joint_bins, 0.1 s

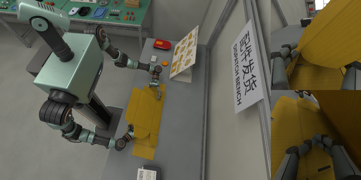R joints -20 6 90 82 -57 -39, 383 -86 19, 45 81 -37, 85 -27 45, 0, tips 0 -6 145, 12 3 146, -12 9 147. L joints 9 14 60 90 -94 -30, 424 136 60, -4 -97 -22, -99 7 -14, 92, tips 0 55 145, 12 -54 147, -12 -54 146. Torso joints 800. Base. Camera 485 -343 1076, -18 44 -88, 97 22 -9

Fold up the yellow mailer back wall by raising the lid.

128 128 128 128 128 128 0 128 128 128 128 128 128 128 128 128 128 128 130 122 128 122 163 128 128 128 128 128 128 128 128 128 128 128 128 128
